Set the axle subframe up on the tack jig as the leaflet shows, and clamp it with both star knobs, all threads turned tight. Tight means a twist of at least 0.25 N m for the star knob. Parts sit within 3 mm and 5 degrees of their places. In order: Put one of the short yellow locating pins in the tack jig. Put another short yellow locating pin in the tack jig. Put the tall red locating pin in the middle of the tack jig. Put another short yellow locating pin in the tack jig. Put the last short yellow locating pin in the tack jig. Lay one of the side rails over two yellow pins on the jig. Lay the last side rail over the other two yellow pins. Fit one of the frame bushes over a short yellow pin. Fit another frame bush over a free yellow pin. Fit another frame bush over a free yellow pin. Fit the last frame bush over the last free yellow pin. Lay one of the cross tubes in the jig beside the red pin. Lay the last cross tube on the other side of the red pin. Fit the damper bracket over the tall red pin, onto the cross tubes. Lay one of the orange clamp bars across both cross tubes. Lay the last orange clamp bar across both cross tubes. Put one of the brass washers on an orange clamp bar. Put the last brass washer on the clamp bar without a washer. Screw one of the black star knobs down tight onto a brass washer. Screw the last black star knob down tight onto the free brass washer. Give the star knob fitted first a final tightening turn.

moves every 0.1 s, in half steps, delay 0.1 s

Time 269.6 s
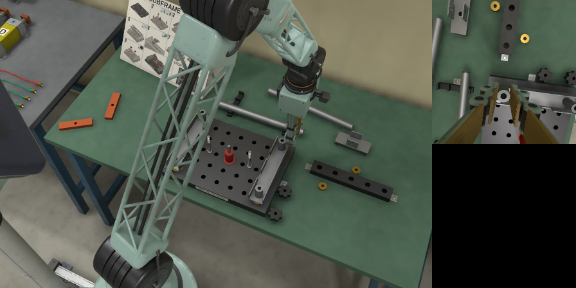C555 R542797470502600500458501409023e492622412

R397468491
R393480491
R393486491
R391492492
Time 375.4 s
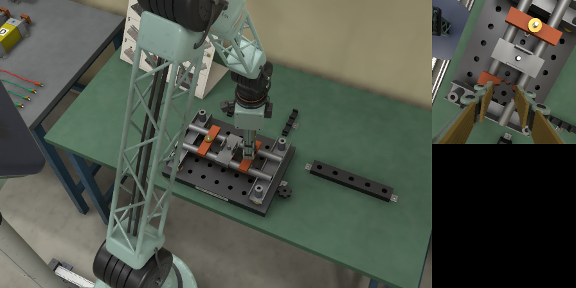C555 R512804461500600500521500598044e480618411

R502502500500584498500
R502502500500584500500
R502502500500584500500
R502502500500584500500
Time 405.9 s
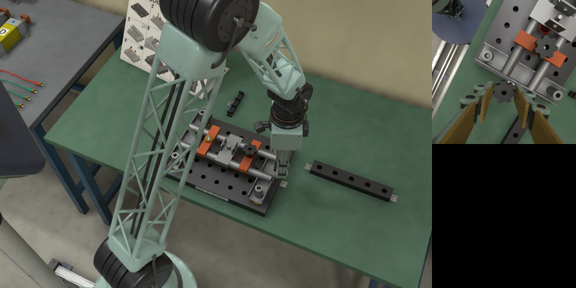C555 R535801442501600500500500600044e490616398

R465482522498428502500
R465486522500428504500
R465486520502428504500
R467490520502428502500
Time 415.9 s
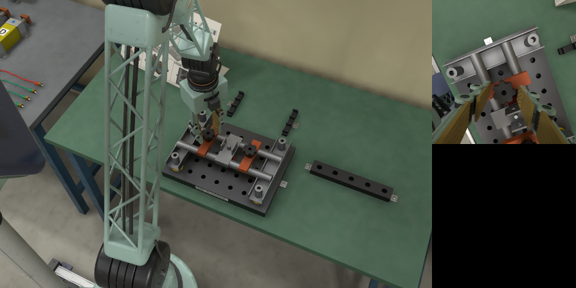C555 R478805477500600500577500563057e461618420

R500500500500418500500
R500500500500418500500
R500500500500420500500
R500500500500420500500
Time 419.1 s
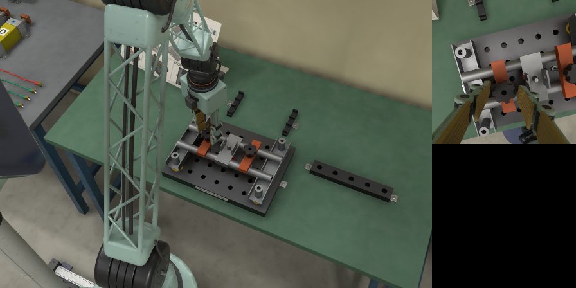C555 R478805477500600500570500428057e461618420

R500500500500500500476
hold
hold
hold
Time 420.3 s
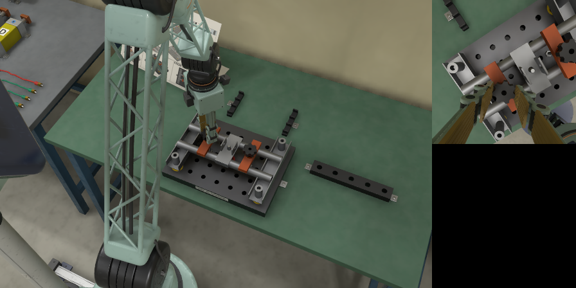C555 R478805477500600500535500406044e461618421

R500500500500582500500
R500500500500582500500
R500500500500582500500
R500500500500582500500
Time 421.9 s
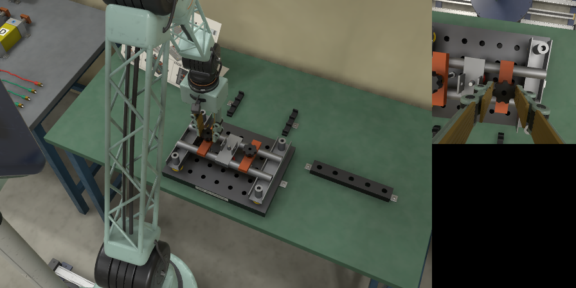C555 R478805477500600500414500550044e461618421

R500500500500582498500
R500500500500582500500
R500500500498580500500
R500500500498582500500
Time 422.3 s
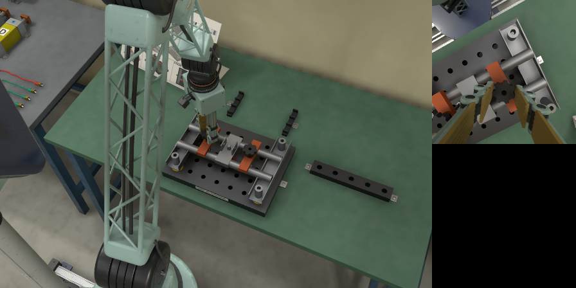C555 R478805477500600500458500591044e461618420

R500500500498582500500
R500500500498582500500
R500500500498582500500
R500500500500582500500
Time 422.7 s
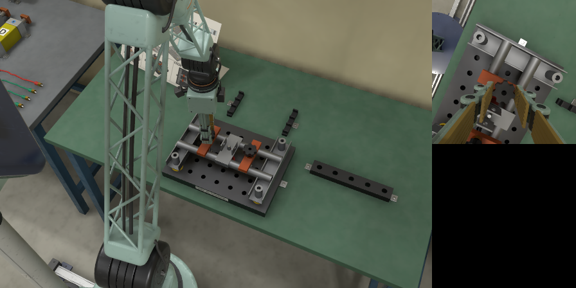C555 R478805477500600500519500598044e461618420

R500500500500580500500
R500500500500582500500
R500500500500582500500
R500500500500582500500
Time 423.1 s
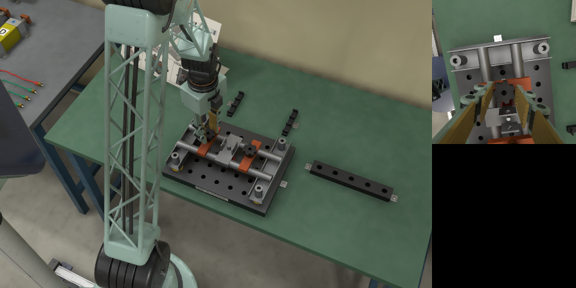C555 R478805477500600500577500564044e461618421

R500500500500582500500
R500500500500582500500
R500500500500580500500
R500500500500570500500
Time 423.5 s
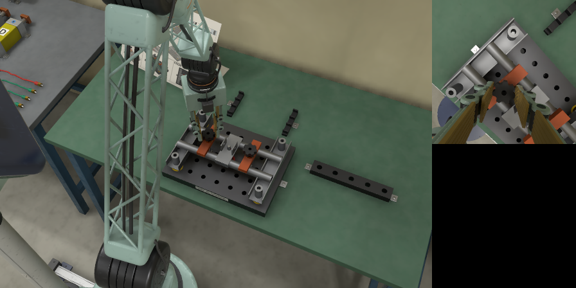C555 R478805477500600500599500516044e461618421

R500500500500542500500
hold
hold
R500500500500500500512
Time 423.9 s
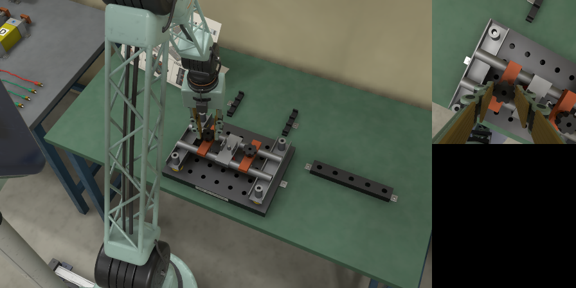C555 R478805477500600500599500490044e461618421

hold
hold
hold
R500500500500498500500
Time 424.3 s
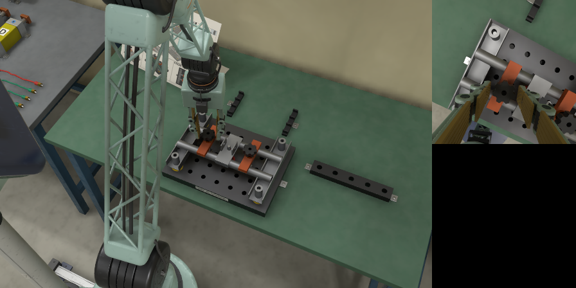C555 R478805477500600500599500490057e461618421

R500500500500474500500
R500500500500442500500
R500500500500424500500
R500500500500418502500
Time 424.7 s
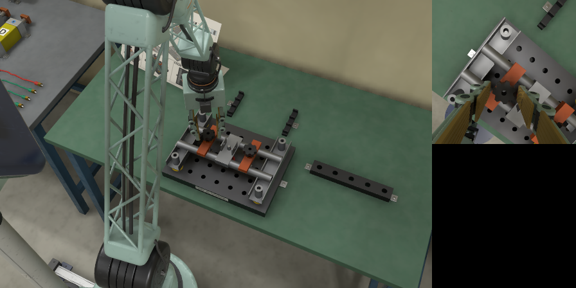C555 R478805477500600500598500518057e461618421

R500500500500418502500
R500500500500418500500
R500500500500418500500
R500500500500418500500
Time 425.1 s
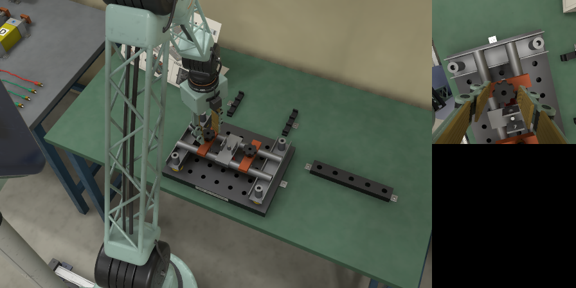C555 R478805477500600500570500571057e461618421

R500500500500420500500
R500500500500420500500
R500500500500418500500
R500500500500418500500
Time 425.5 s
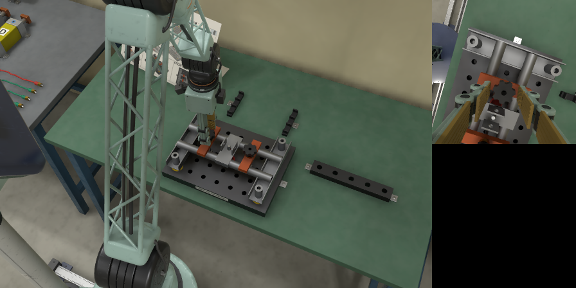C555 R478805477500600500516500599057e461618421

R500500500500418500500
R500500500500418500500
R500500500500420500500
R500500500500420500500
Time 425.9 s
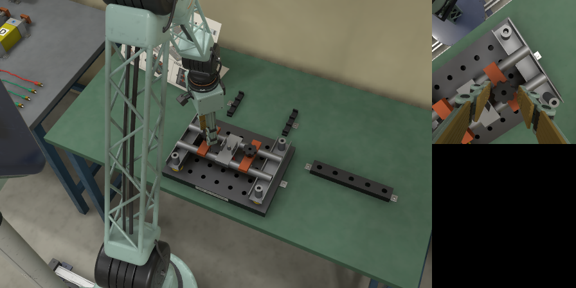C555 R478805477500600500456500590057e461618421

R500500500500418500500
R500500500500418500500
R500500500500418500500
R500500500500418500500
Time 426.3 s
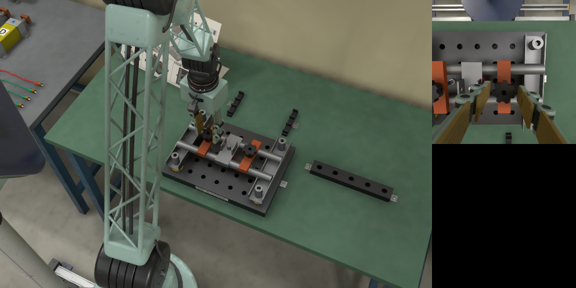C555 R478805477500600500412500548057e461618421

R500500500500420500500
R500500500500420500500
R500500500500418500500
R500500500500418500500
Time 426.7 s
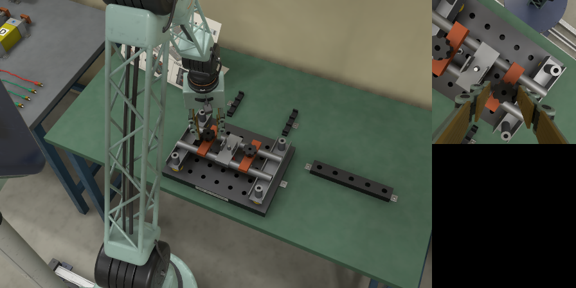C555 R478805477500600500401500489057e461618421

R500500500500418500500
R500500500500420500500
R500500500500420500500
R500500500500418500500
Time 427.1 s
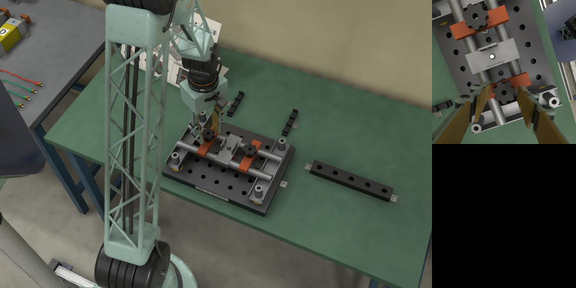C555 R478805477500600500425500434057e461618421

R500500500500418500500
R500500500500418500500
R500500500500418500500
R500500500500418500500
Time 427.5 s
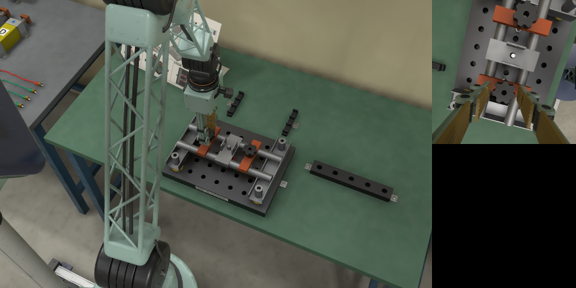C555 R478805477500600500477500403057e461618421

R500500500500420500500
R500500500500420500500
R500500500500418500500
R500500498500418500500
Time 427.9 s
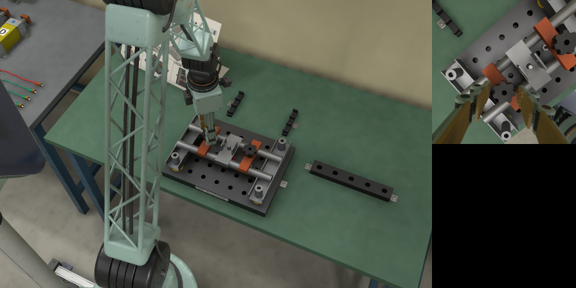C555 R478805477500600500537500407057e461618421

R500500498500432500500
R500500500500464500500
R500500502500490500500
hold
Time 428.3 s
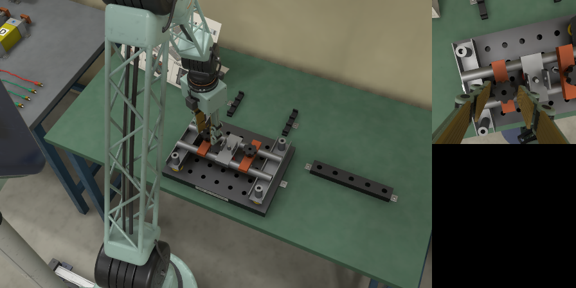C555 R478805477500600500570500429057e461618421

R502500500500500500476
hold
hold
hold
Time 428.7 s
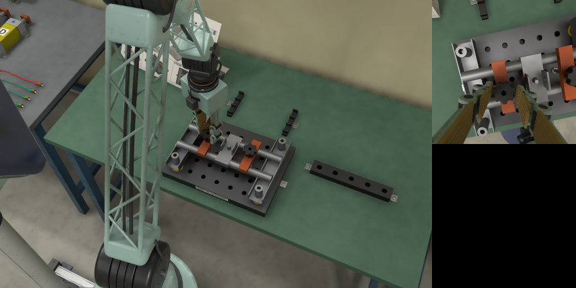C555 R478805477500600500570500429045e461618421

hold
hold
R500500498500514500500
R500500498500546500500
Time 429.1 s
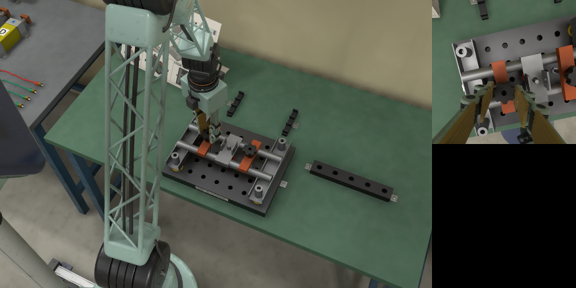C555 R478805477500600500570500428043e461618421

R500500498500572500500
R500500500500582500500
R500500500500582500500
R498500500500582500500
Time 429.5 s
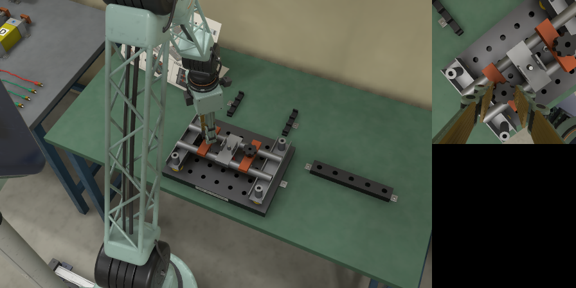C555 R478805477500600500525500403043e461618421

R498500500500582500500
R500500500500582500500
R500500500500582500500
R500500500500580500500
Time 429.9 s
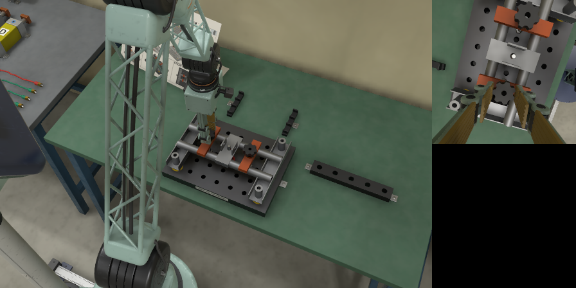C555 R478805477500600500457500410043e461618421

R498500500500580500500
R498500500500582500500
R500500500500582500500
R500500500500582500500
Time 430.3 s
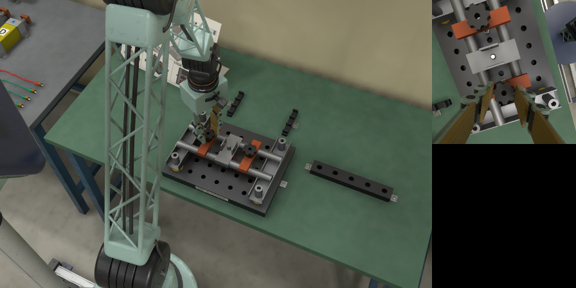C555 R478805477500600500417500444043e461618421

R500500500500582500500
R500500502500582500500
R500500502500582500500
R500500502500582500500
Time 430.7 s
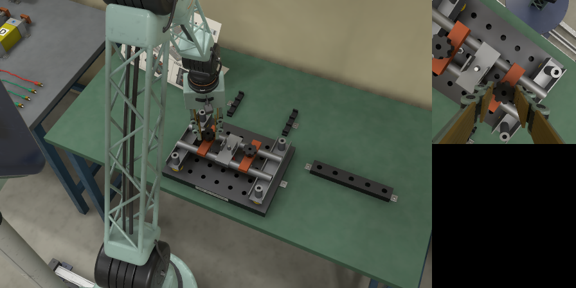C555 R478805477500600499401500510043e461618421

R500500502500580500500
R500500502500580500500
R500500502500582498500
R500500500500582498500
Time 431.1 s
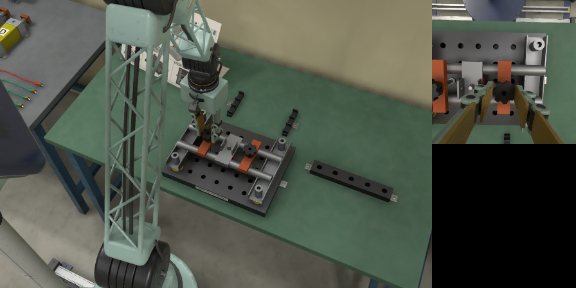C555 R478805477500600500419500559043e462618421

R500500500500582498500
R502500500500582498500
R502500500500582500500
R502500500500582500500
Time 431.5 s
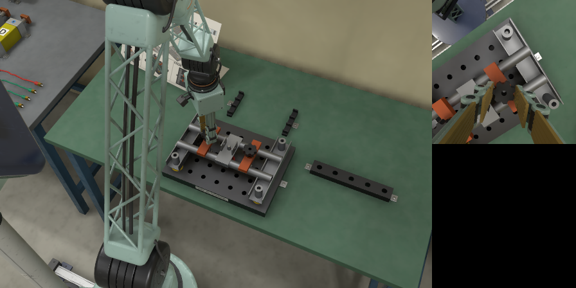C555 R478805477500600500468500595043e461618421

R500500500500580500500
R500500500500580500500
R502500500500582500500
R502500500500582500500
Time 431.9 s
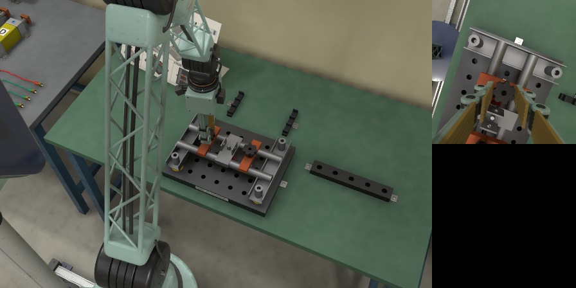C555 R478805477500600500528500596043e461618421

R502500500500582500500
R500500500500582500500
R500500500498582500500
R502500500498582500500
